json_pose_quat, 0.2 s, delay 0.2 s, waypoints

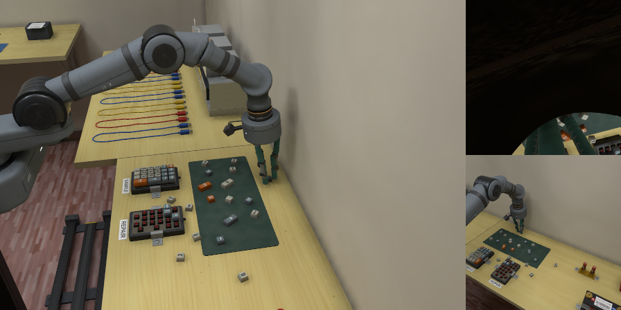R 740 71 15, 14 2 -99, 40 -92 4, 22. Base. Camera 486 -831 687, 14 83 -54, 98 -17 -1
{"arm": {"position": [0.740, 0.071, 0.015], "rotation": [0.006, 0.976, 0.206, 0.070], "gripper": 0.022}, "base": [0.000, 0.000, 0.000]}

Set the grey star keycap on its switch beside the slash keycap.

{"arm": {"position": [0.740, 0.071, 0.021], "rotation": [0.006, 0.976, 0.205, 0.073], "gripper": 0.017}, "base": [0.000, -0.001, 0.000]}
